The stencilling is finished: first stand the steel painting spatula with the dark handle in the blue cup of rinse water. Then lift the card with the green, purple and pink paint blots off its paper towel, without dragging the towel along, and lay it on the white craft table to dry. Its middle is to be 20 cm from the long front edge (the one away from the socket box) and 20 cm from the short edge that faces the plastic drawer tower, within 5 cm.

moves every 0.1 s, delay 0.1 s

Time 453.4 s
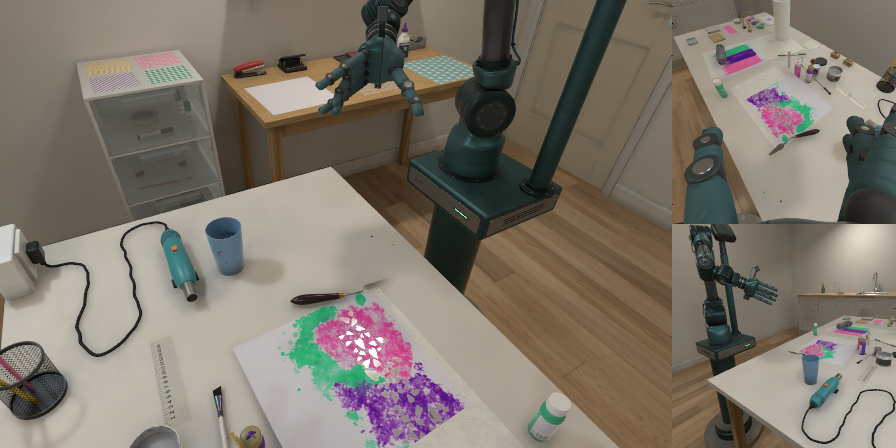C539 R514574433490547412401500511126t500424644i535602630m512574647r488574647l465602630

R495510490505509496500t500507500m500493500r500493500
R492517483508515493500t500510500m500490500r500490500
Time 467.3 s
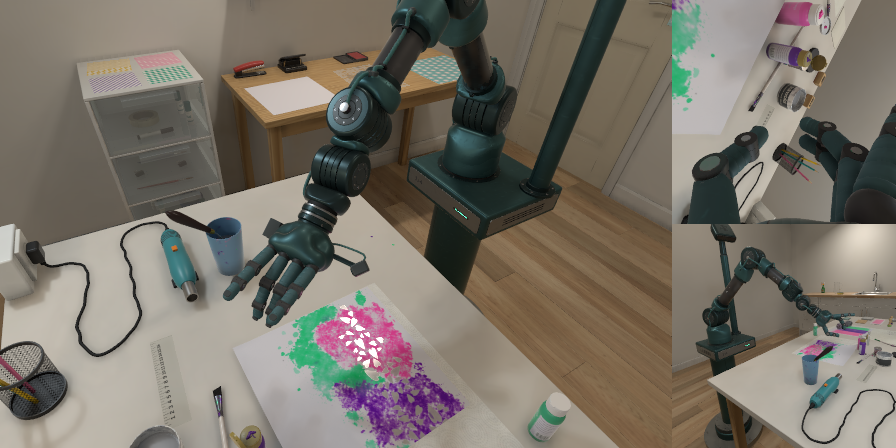C539 R473625350462561430498424435032t500473644i535602630m512524646r488524646l465602629

R506520478504461521500
R506521478504460521500
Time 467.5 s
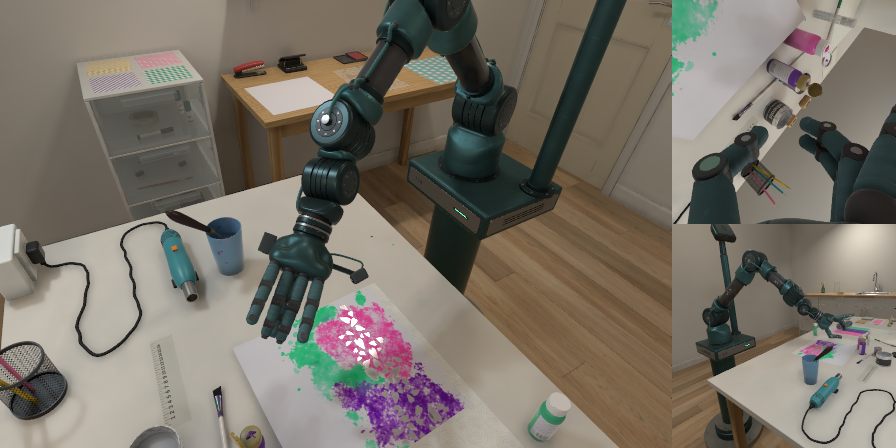C539 R475628346473558423526428436032t500473644i535602630m512524646r488524646l465602629

R505520478504460522500
R505520478504460522500
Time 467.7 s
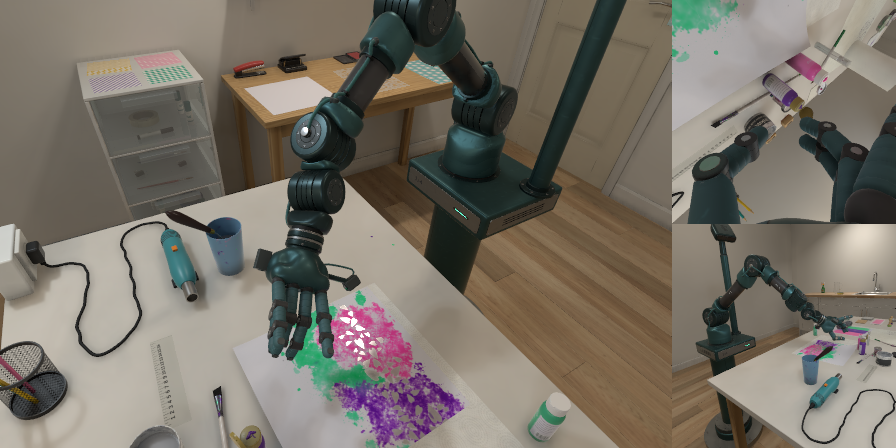C539 R476632341486558420553436445032t500473644i535602630m512524646r488524646l465602629

R505520477504461521500
R505518480504466518500
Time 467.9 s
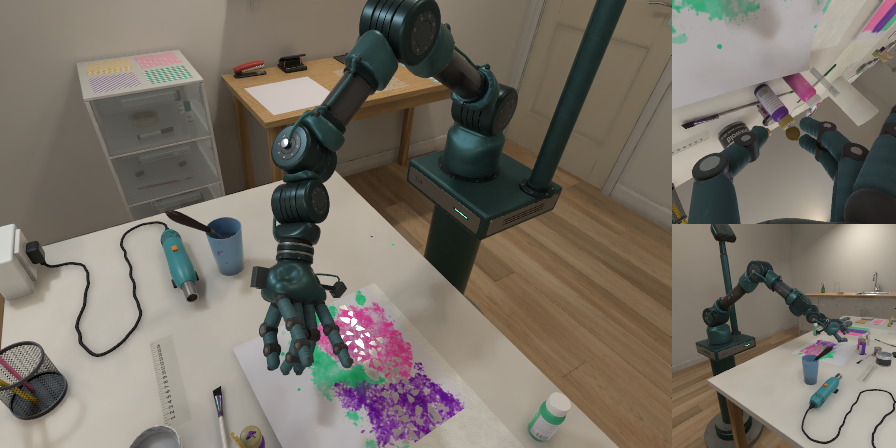C539 R478636336499559419575447460032t500473644i535602630m512524646r488524646l465602629

R504514485503473515500
R502508491502484509500
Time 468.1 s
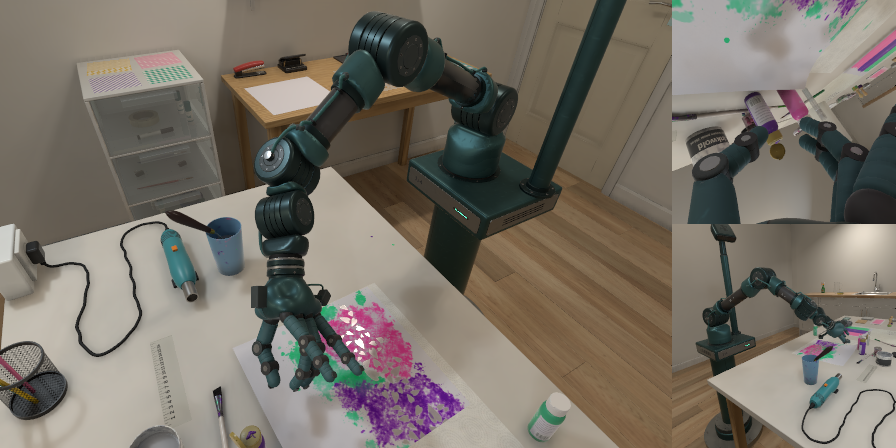C539 R479639333508562422586456475032t500473644i535602630m512524646r488524646l465602629

hold
hold
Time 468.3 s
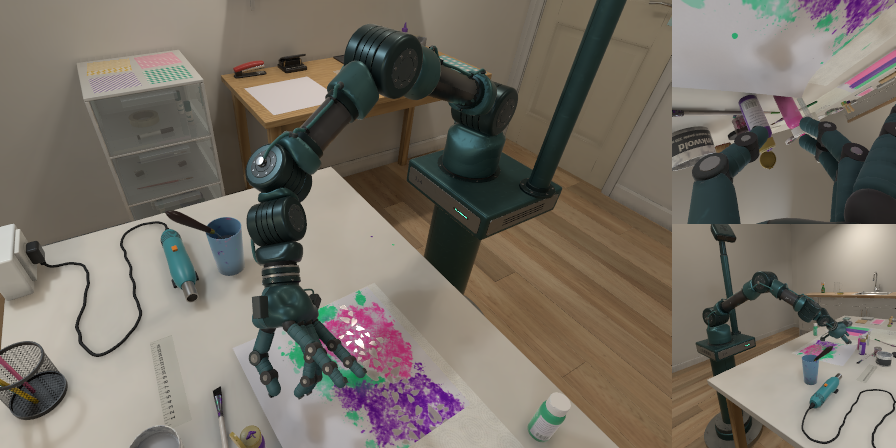C539 R479640332511563423589459480032t500473644i535602630m512524646r488524646l465602629

R500500500499500500500
hold
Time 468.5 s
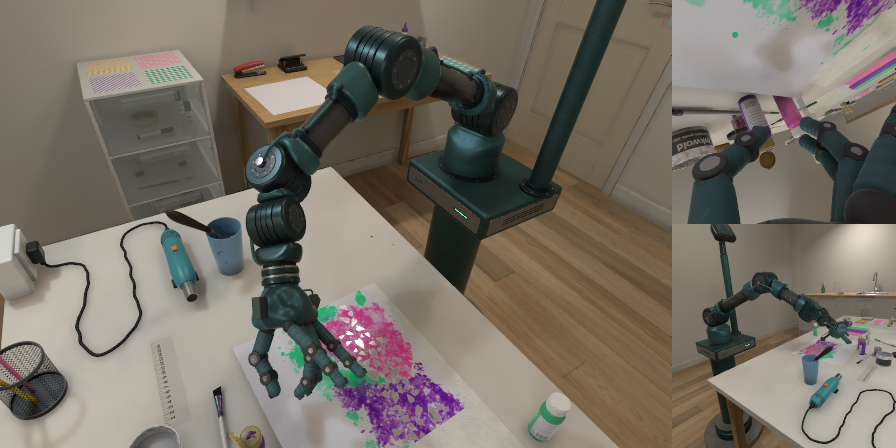C539 R479640332511562423589459480032t500473644i535602630m512524646r488524646l465602629

R500500500500500500500
R499502498
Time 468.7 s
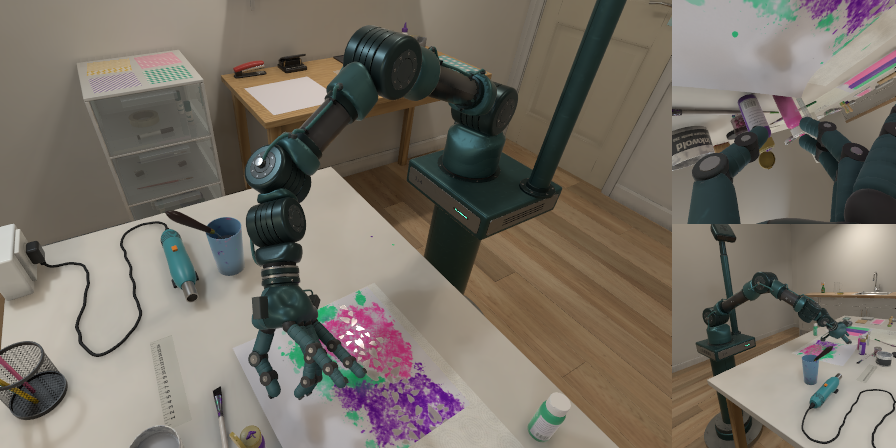C539 R479640332511562422589459480032t500473644i535602630m512524646r488524646l465602629

R497508494
R494515490
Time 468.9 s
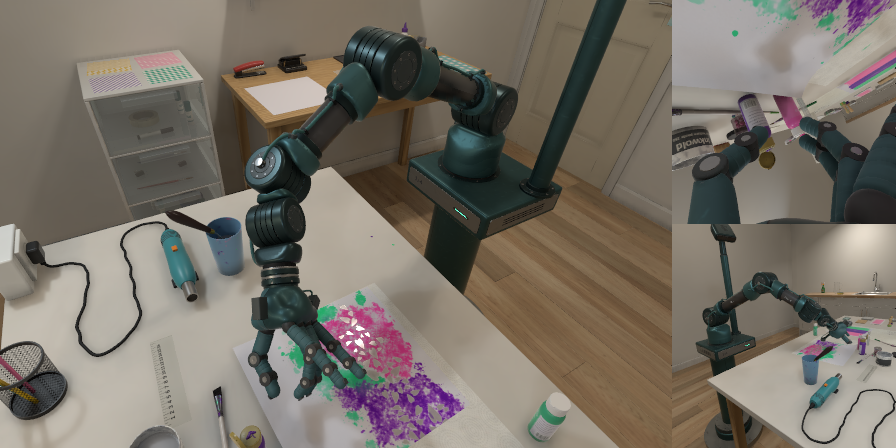C539 R479641331511562423589459480032t500473644i535602630m512524646r488524646l465602629

R491522486
R491524484500499500500
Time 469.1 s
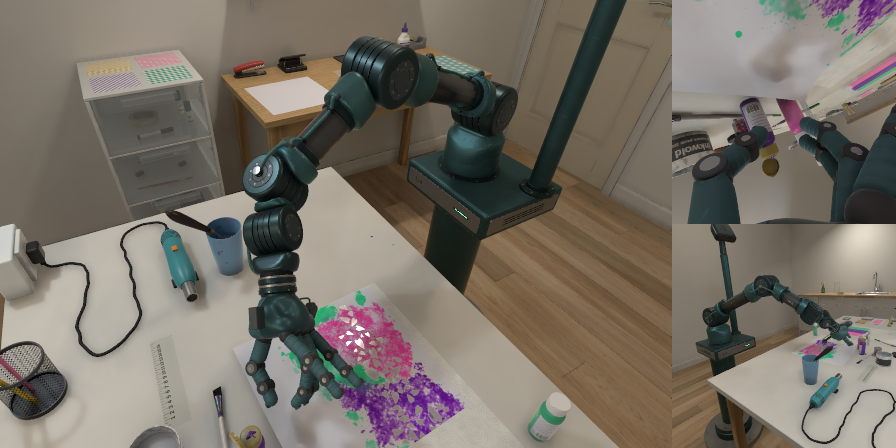C539 R477645329511562423589459480032t500473644i535602630m512524646r488524646l465602629

R493524486
R496521491
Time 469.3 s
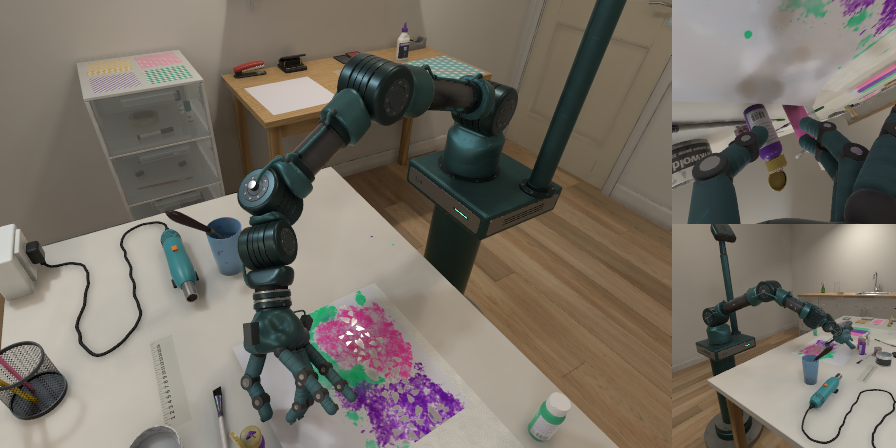C539 R476650326512563423589459481032t500473644i535602630m512524646r488524646l465602629

R498518495
R500515497
